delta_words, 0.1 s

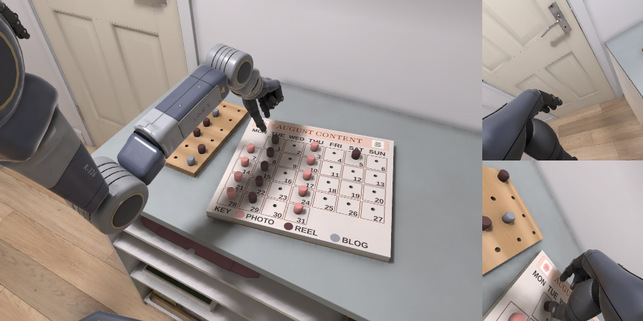R 40 517 659, 29 96 -6, 23 -1 97, 22, tips 15 21 124, 15 72 126, 7 43 74, -10 40 66, -21 40 59. L -541 347 735, 0 100 0, -23 0 -97, 96, tips 15 12 123, 21 -106 124, 4 -106 125, -13 -107 122, -28 -104 102. Base. Camera 1353, -2 70 71, 100 3 0

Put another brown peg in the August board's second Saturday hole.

R left 48 down 1 away 19 cw 1 open 1t500500500i500500500m500500500r500500500l500500500 L right 0 tipaway 0
